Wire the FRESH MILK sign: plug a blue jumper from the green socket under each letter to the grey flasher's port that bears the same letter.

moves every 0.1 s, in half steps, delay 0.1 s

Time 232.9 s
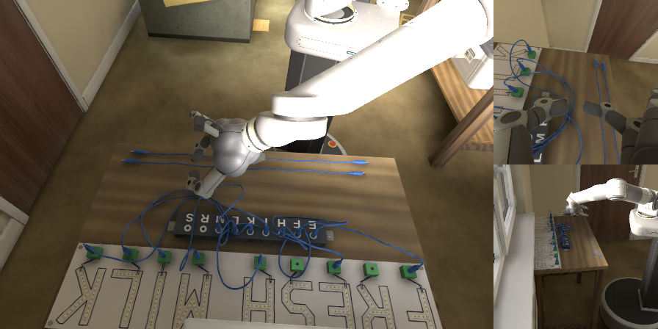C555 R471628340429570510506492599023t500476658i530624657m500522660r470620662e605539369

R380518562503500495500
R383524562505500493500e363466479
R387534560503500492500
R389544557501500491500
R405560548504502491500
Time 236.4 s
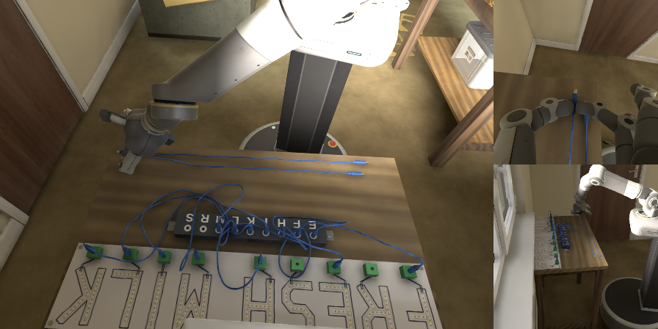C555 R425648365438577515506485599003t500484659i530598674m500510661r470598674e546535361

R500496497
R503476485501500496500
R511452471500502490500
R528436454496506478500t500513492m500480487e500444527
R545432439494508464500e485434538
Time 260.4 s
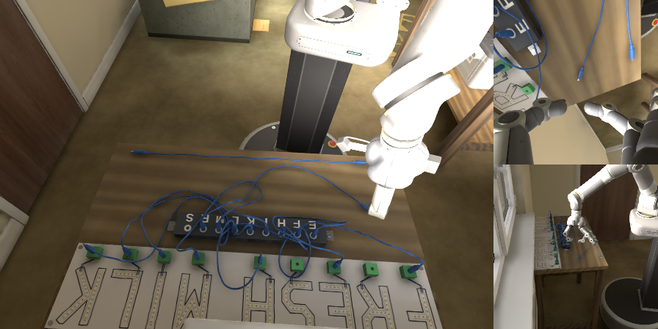C555 R577633325534594490554489583026t500474658i530625657m500524660r470624657e596502391

R502558528477530457500m500499500
R501572523478528462500t500501500e444540434
R498574516482520473500t500502500m500499500e453554431
R499566509489510488500e466550444
R500546503t500501500e484536464
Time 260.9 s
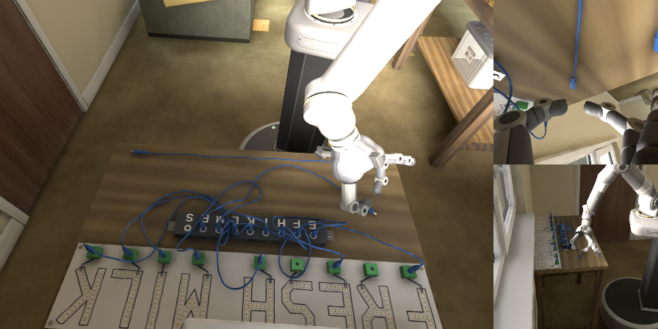C555 R578649330554577466567485573024t500475658i530625657m500523660r470625657e583508379

R500522503
hold
hold
hold
hold
hold
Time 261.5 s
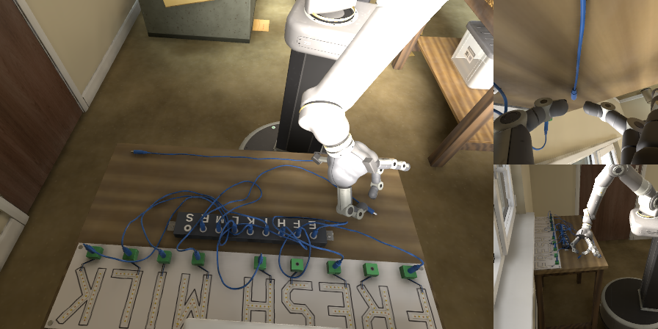C555 R578654330554577465567486572023t500476658i530625657m500522660r470625657e581513375

R502500501
hold
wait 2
R500510497t500504500m500496500
R500520497
R501520498t500504500m500496500
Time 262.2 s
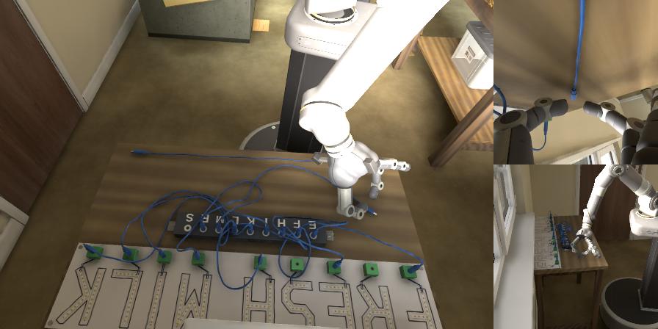C555 R578655330554577465567486572022t500476658i530625657m500522660r470625657e581513374

R500514500t500504500m500496500
R500510500m500496500
R500506500t500503500m500496500
R500504500t500503500m500496500
Rt500503500m500496500
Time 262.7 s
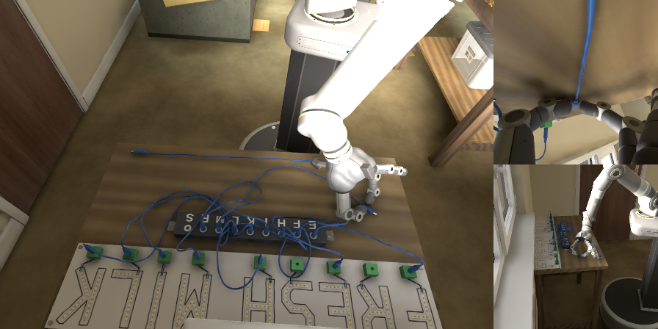C555 R578658330554577465567486573011t500482658i530625657m500516660r470625657e581517372

R500504503t500503500m500496500
Rt500503500m500496500
R502502501t500503501m500496501
R502498501t500502499i500499501m500494497r500499501
R502488501t500511493i500494505m500481487r500495504
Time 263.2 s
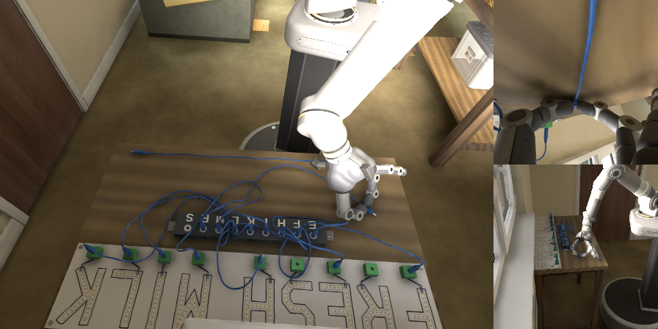C555 R578658330554577465567486572004t500485658i530625657m500512661r470625657e581517372

R502478501t500518487i500493506m500470476r500493506
R499470502t500516489i500492506m500474481r500492506
R500466500t500514491i500492506m500477484r500492506
R500468500t500512493i500492506m500481488r500492506
R500474500i500492505r500492505
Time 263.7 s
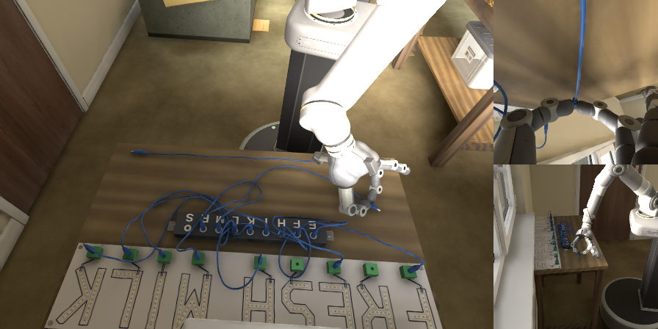C555 R578651330554577465567486572003t500485658i530615665m500511660r470615664e581510377

R500484500i500492505r500492505
Ri500492505r500492505
Ri500492505r500492505
Ri500492505r500492504
R500496500i500491504r500492504
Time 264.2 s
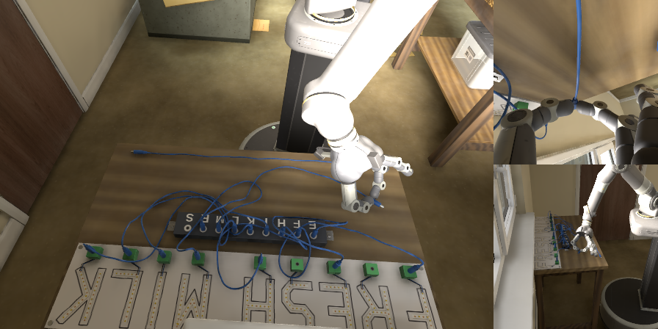C555 R578648330554577465567486572003t500485658i530604671m500511661r470605671e581508379

R498472499502500501500r500492504
R498444496504496505500
R499422487511488515500e520446565
R499412477517482524500t500513491i500499501m500479486r500499500e531450573
R497420466521478532500t500516489m500475482e537468558
